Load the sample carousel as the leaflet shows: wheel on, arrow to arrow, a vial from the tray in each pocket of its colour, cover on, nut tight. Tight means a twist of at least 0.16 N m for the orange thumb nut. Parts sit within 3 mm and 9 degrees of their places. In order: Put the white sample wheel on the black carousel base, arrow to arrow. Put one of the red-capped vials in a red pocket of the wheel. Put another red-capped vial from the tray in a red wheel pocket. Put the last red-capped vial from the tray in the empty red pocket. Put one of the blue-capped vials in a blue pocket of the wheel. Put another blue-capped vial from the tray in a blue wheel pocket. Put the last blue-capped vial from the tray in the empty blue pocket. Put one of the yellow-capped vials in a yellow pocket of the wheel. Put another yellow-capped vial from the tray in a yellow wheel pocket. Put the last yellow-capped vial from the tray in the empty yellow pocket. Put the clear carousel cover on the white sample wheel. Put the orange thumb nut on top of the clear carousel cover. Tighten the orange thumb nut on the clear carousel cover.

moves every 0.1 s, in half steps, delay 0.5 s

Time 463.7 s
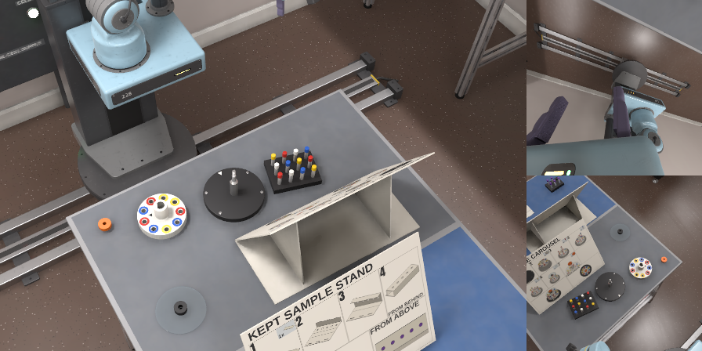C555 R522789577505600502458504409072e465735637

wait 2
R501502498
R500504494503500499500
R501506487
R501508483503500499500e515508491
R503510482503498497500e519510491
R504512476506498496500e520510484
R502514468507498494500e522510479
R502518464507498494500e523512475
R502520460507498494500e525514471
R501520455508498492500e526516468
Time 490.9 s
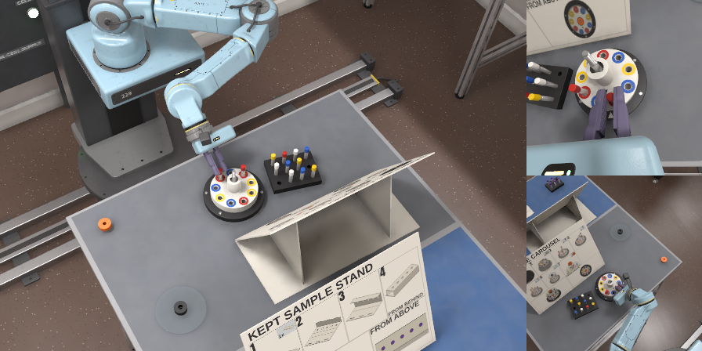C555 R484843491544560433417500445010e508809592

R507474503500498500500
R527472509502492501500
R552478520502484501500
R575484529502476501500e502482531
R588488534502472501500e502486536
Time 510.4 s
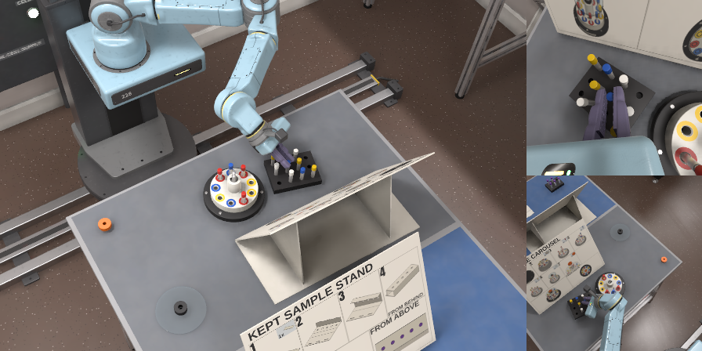C555 R528846501568563461450500413010e509806600

R397466487500536500500e496480505
R396488474500538500500e498498488
R399502462499538502500e501514472
R406520450499538502500e502530458
R418534442500534500500e503548445
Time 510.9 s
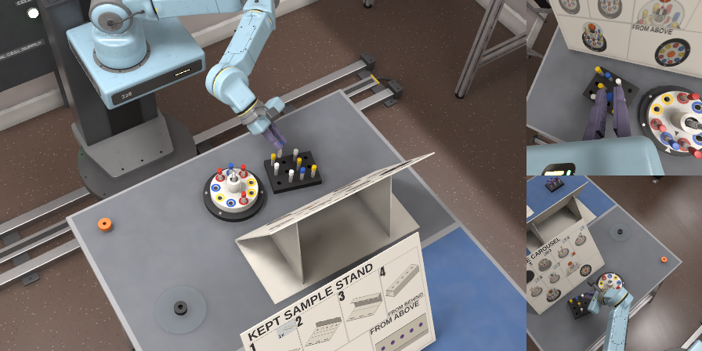C555 R520826501564563456443500418010e507792602

R435548449500528500500e504558450
R456550464498518499500
R477542482498510499500
R490530492
R498516499
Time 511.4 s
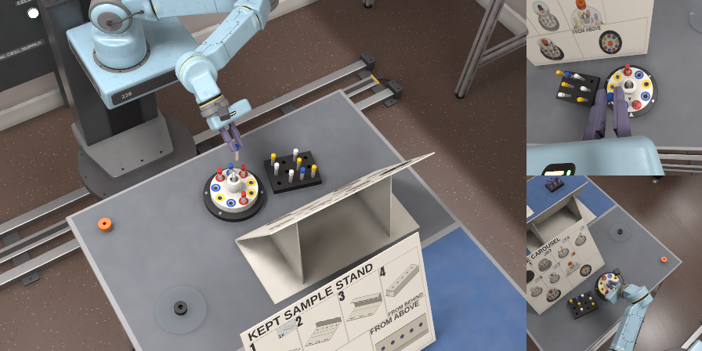C555 R492823492545563437418500442010e506792597

hold
hold
hold
hold
R500512500
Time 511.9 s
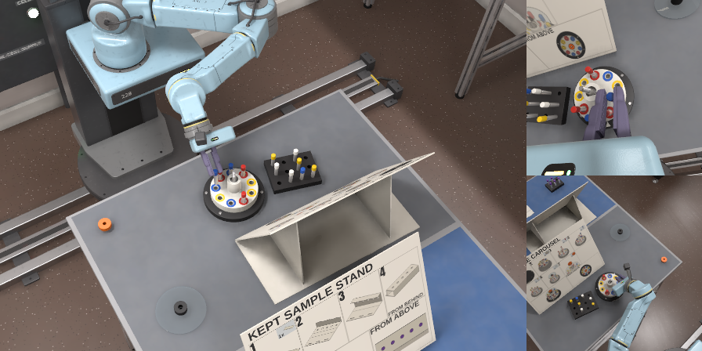C555 R482834484534563430410500456010e507804589

R500524500
R500530500
R500532500
R502526501e502530501
R500516500
R500508500
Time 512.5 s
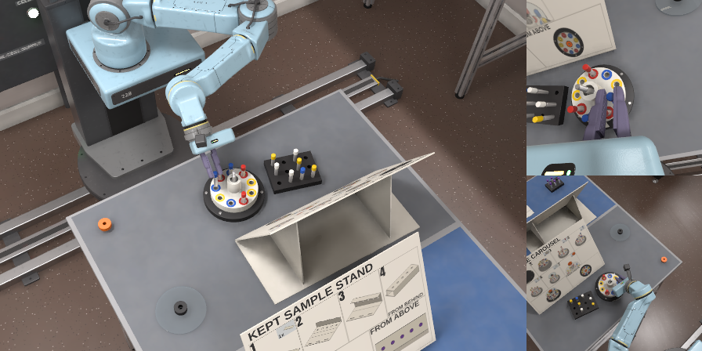C555 R482837484535563430410500456010e507805589

R500502500
hold
hold
R500502500502502501514
R500502500502502501506
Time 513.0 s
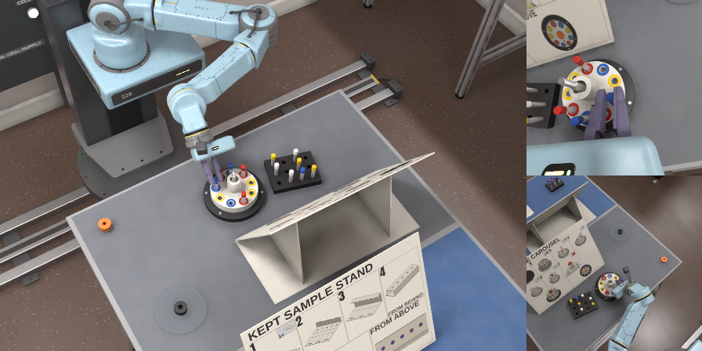C555 R482843484535563430410500456010e507812588

R502500501500500500500
hold
R498492499
R496480498
R506464502500498500500
R521450511500492500500
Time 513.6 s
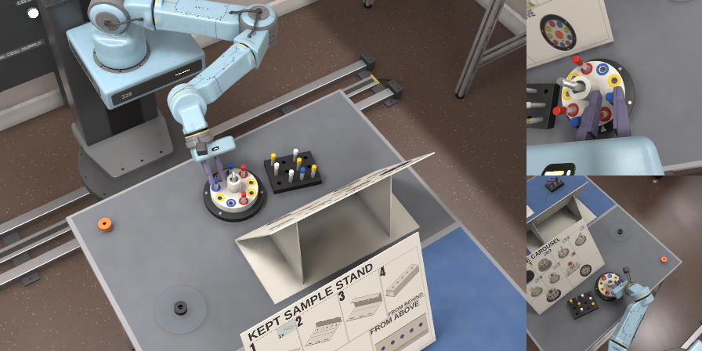C555 R482843484534563430410500457016e507812589

R546450524500484500500e503462529
R572462534498476499500
R592474540498472499500
R595482537498470499500e503486540
R600492531498468499500e502494531
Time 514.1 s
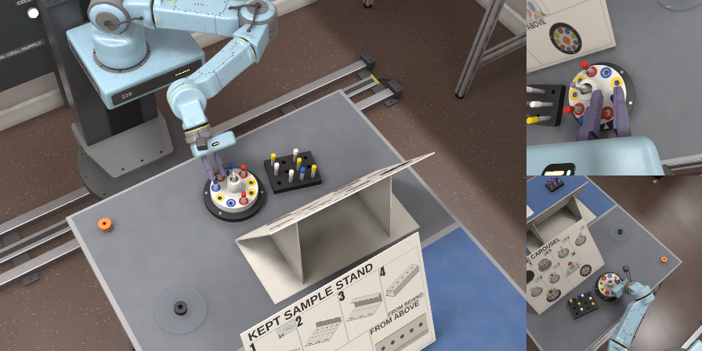C555 R483837484535563431411500455016e507808589

R604504522498468499500e501500518
R602514510499468497500e502512501
R601528501501468498500e503524488
R589536494500472500500e502530479
R575534492498476499500e500528474
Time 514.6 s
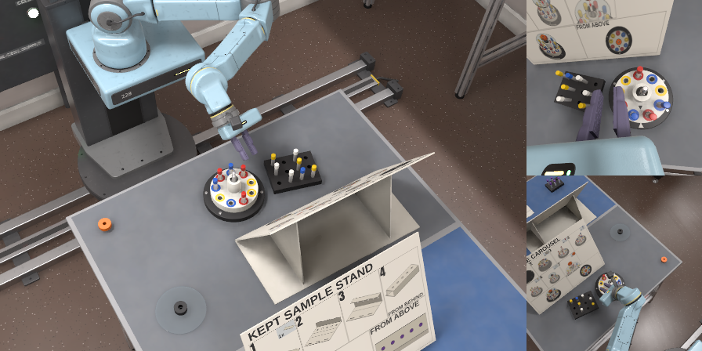C555 R505829494551562440424500435016e508800599

R552530494499484497500
R525526497
R507516499500498500500
R501510498500498500500
hold
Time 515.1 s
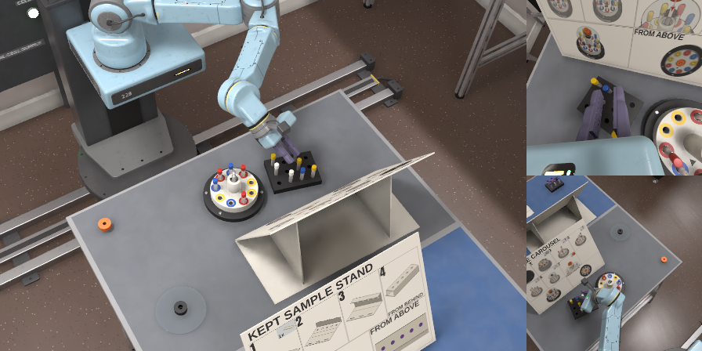C555 R532835495566561457446500416016e508804599

hold
R501500498
hold
hold
hold
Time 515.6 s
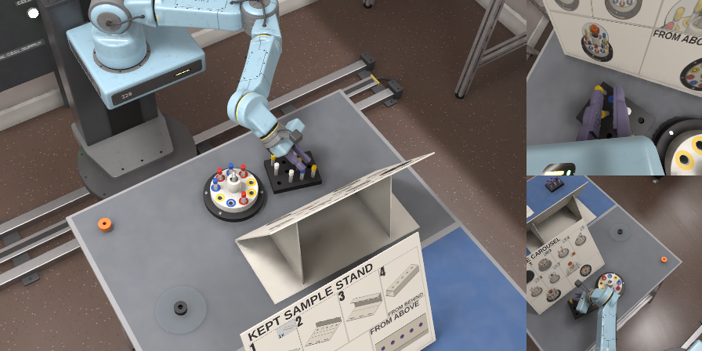C555 R537840495569560461451500413016e508808596

R499510502
R501518503
R503524503
R501524503e501520503
R501518503e501520503
R501512503
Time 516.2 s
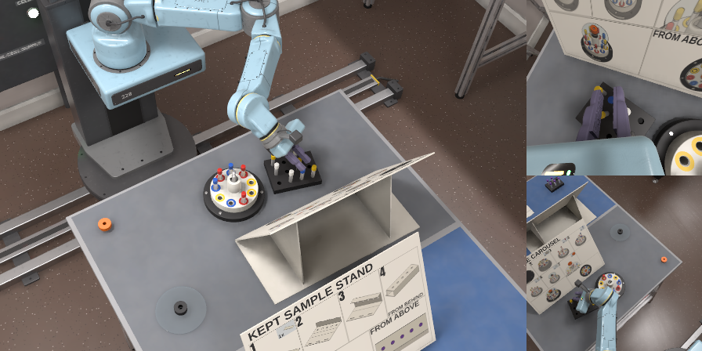C555 R537840495569560461451500413016e508808596

hold
R500504500
hold
R500500500500500500484
hold
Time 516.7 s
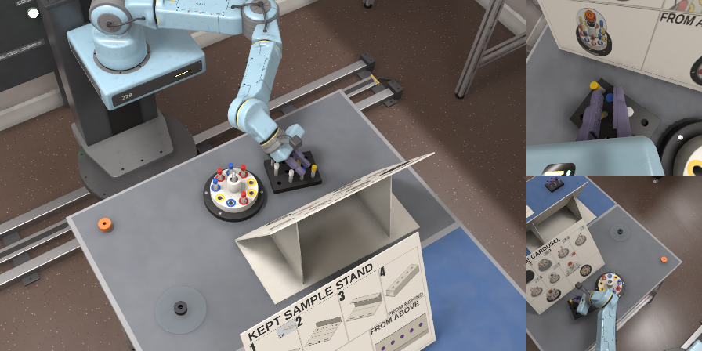C555 R537846495569560461450500413016e509812596

R500500500
hold
hold
hold
hold
hold
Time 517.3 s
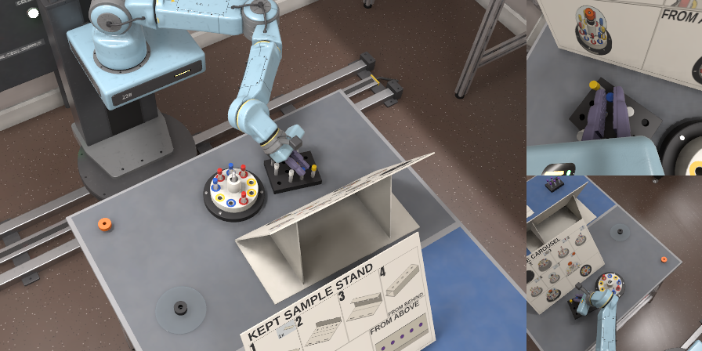C555 R537847495569560461450500413011e509813597

R500484500
R500466500
R498438499e497460501
R491416496e494446493
R468414484e489434480
R442426472e484436461
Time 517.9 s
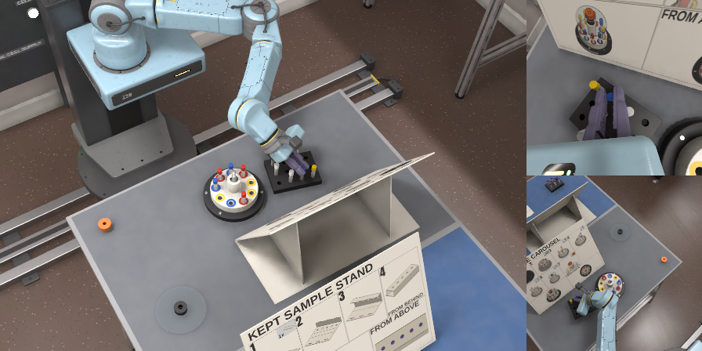C555 R537847495569560461450500413010e509813597

R422446459500498500500e480446448
R413466455e476452438
R405486452500498500500e472460432
R403502451e471470429
R407520453e470484427
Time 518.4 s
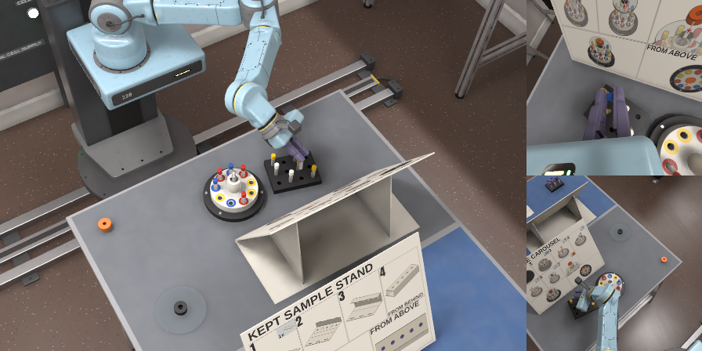C555 R534829494569560460451500413010e507801595

R410534456502498501500e470496427
R430546464
R448552474
R471544486
R491528496
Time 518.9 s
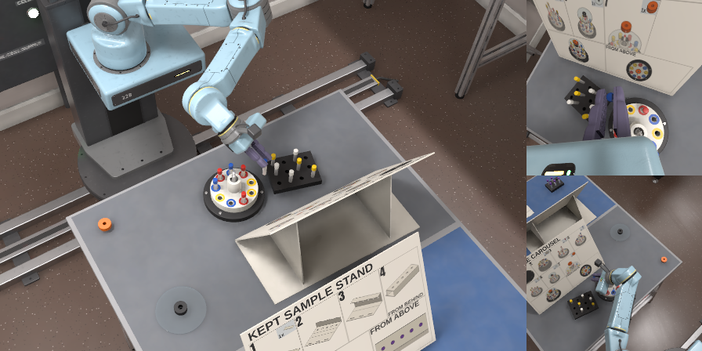C555 R510821482570560461452500412010e501788578

R498516499
R500506500
R500502500
hold
hold
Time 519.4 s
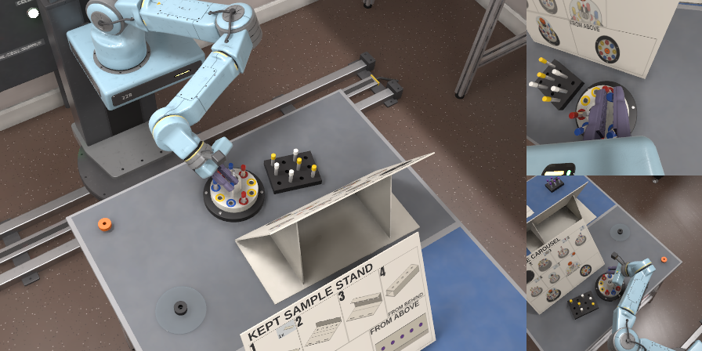C555 R493833473571560463453500412010e495790563

hold
R501510498
R501522498e505522498
R500530500
R502532501
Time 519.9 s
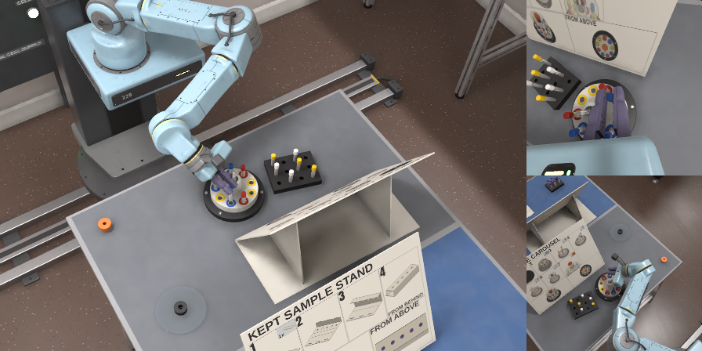C555 R493835473570560462453500412010e495791563

R500526500
R500516500
R500508500
hold
hold
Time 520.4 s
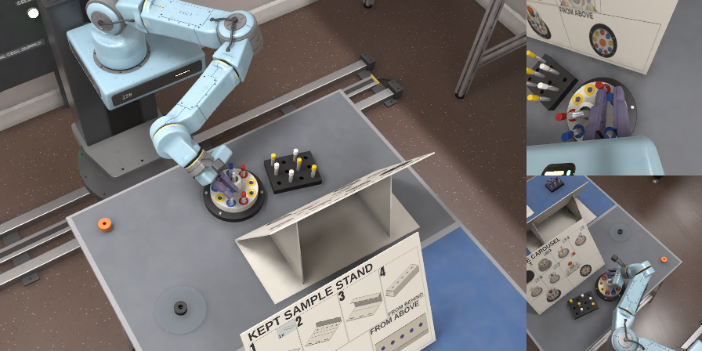C555 R493840473570560462453500412010e495795562

R500504500500500500514
R500504500500500500506
hold
hold
R500492500
R499478497
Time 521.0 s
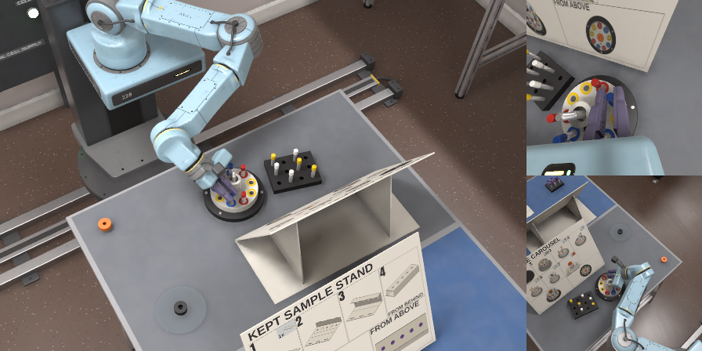C555 R493843473570560462453500412010e496797562

R500460500e498478506
R504440506500502500500e501468518
R520442526500506500500e513470542
R538462548500512500500e533490577
R555488566500516500500e545514601
